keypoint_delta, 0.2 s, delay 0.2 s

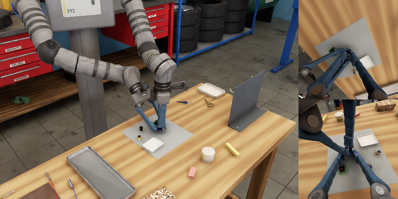R 33 672 902, 49 64 -59, -77 0 -64, 31. L 47 646 886, 0 100 0, 7 0 -100, 12. Camera 1414, 0 52 86, 100 0 0

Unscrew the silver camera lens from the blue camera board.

R500500500477500482524500521 L500500501519500490481500510
